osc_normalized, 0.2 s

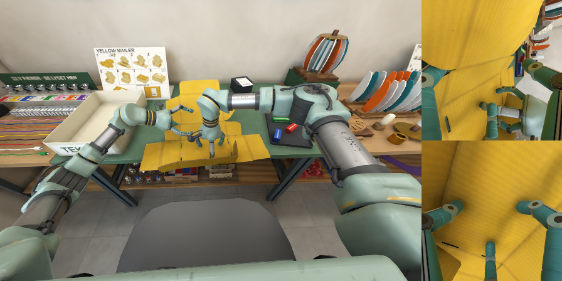R 506 -26 836, 0 0 -100, 100 3 0, 87, tips 0 -55 146, 44 23 145, -45 23 145. L 611 76 900, 33 -82 -47, 41 -32 85, 101, tips 0 58 147, 53 -30 146, -50 -29 147. Base. Camera 102 -3 1330, 67 -4 -74, -6 -100 0

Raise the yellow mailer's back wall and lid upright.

[0.000, 0.000, 0.000, 0.000, 0.000, 0.000, -0.24, 0.000, 0.000, 0.000, 0.000, 0.000, 0.000, 0.000, 0.000, 0.000, -0.099, 0.009, -0.014, 0.089, -0.231, -0.128, -0.22, 0.000, 0.000, 0.000, -0.008, 0.000, 0.001, 0.000, 0.000, 0.000, 0.000, 0.000, 0.000]
